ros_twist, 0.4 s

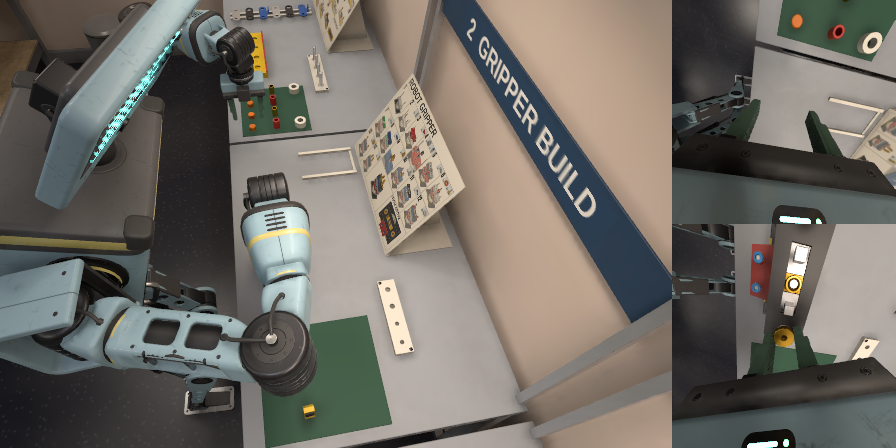R 365 -63 157, 0 0 -100, 91 40 0, 27. L 328 399 169, 1 -1 -100, 100 0 1, 64. Base. Camera 384 -565 971, 13 56 -82, 98 -18 3

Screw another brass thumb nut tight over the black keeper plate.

right_twist: {linear: {x: -0.001, y: 0.001, z: 0.000}, angular: {x: -0.01, y: -0.01, z: -0.07}}
right_gripper: {position: 0.042}
left_twist: {linear: {x: 0.000, y: 0.000, z: 0.000}, angular: {x: 0.00, y: 0.00, z: 0.00}}
left_gripper: {position: 0.064}
cmd_vel: {linear: {x: 0.000, y: 0.000}, angular: {z: 0.000}}
